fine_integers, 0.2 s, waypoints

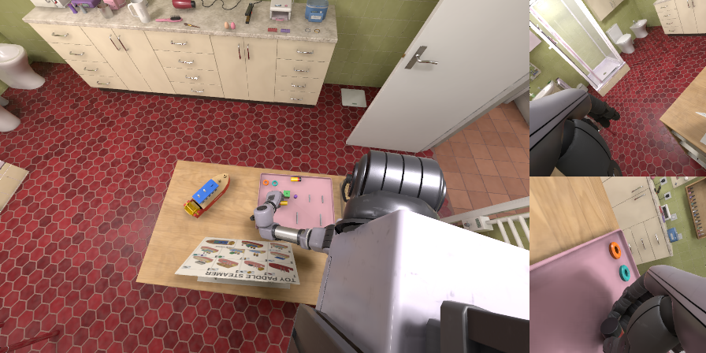R 218 -351 26, -44 -20 -88, 41 -91 0, 16, tips 14 30 124, 22 61 126, 5 60 124, -11 40 61, -27 38 56. L 242 294 698, 0 0 -100, -100 0 0, 96, tips 15 12 123, 26 -105 124, 5 -106 125, -16 -106 122, -40 -102 103. Base. Head -69 65. Camera 181 -56 980, 15 -39 -91, -94 -35 0
21805,-35085,2639,28823,6148,-7437,1625,1357,2958,12408,2169,6121,12607,500,6045,12431,-1141,4009,6120,-2713,3769,5601,24156,29383,69775,-22206,22216,12,9600,1502,1197,12309,2592,-10542,12444,500,-10618,12530,-1612,-10637,12167,-3973,-10203,10318,0,0,0,-12086,11396

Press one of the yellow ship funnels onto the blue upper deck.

24530,-34217,4863,29489,7142,-6083,139,1857,5658,11408,2069,4421,12007,500,4845,11931,-1141,4009,5820,-2713,3769,5401,24153,29358,69772,-22203,22213,4,9600,1500,1194,12310,2592,-10540,12445,500,-10616,12531,-1612,-10636,12167,-3972,-10202,10319,2,-3,2,-12074,11397
